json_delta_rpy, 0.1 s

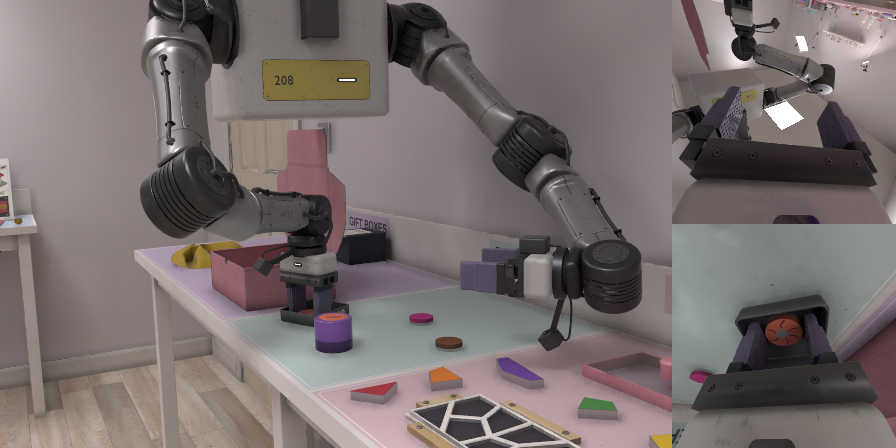R 110 -42 843, 0 0 -100, -89 -45 0, 48. L 470 72 964, -79 -61 0, 61 -79 0, 94. Base. Camera 1272 -516 1165, -90 41 -13, 42 91 -3

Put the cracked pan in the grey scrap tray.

{"right": {"position": {"x": 0.0, "y": 0.0, "z": 6.5}, "rotation": {"roll": -0.1, "pitch": 0.1, "yaw": 0.0}, "grip": 0.60}, "left": {"position": {"x": 0.0, "y": 0.0, "z": 4.5}}}
